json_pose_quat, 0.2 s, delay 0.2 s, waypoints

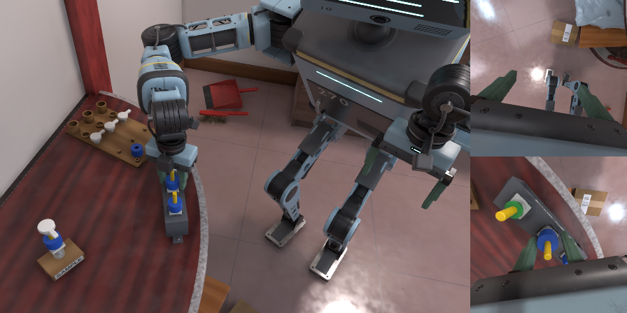R 539 -238 90, 0 0 -100, -37 93 0, 43. L 380 206 297, 0 0 -100, 0 -100 0, 110. Base. Camera 961 229 805, -59 -40 -70, -63 77 9
{"right": {"position": [0.539, -0.238, 0.090], "rotation": [0.000, -0.188, 0.982, -0.001], "gripper": 0.043}, "left": {"position": [0.380, 0.206, 0.297], "rotation": [0.000, 1.000, 0.000, 0.000], "gripper": 0.110}, "base": [0.000, 0.000, 0.000]}

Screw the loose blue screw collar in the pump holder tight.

{"right": {"position": [0.540, -0.239, 0.090], "rotation": [0.000, -0.126, 0.992, -0.001], "gripper": 0.028}}
